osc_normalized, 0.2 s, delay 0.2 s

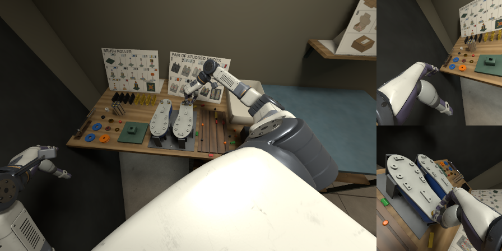R 531 -413 137, 3 4 -100, 43 90 5, 3, tips 15 34 124, 16 59 125, 6 45 62, -10 42 56, -22 42 51. L 496 197 253, 18 -9 -98, -98 -8 -18, 96, tips 15 12 123, 21 -106 124, 4 -106 125, -13 -107 122, -28 -104 102. Base. Head -40 54. Camera 106 -47 672, 45 -37 -81, -64 -77 0

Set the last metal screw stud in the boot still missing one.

[0.000, 0.004, -0.005, 0.000, 0.000, 0.000, 1.00, 0.000, 0.000, 0.000, 0.000, 0.000, 0.000, 0.000, 0.000, 0.000, 0.000, 0.000, 0.000, 0.000, 0.000, 0.000, 0.000, 0.000, 0.000, 0.000, 0.000, 0.000, -1.00, 0.000, 0.000, 0.000, 0.000, 0.000, 0.000, 0.000, 0.000, 0.000, 0.000, 0.000, 0.000, 0.000, 0.000, 0.000, 0.000, 0.000, 0.000, 0.000, 0.000]
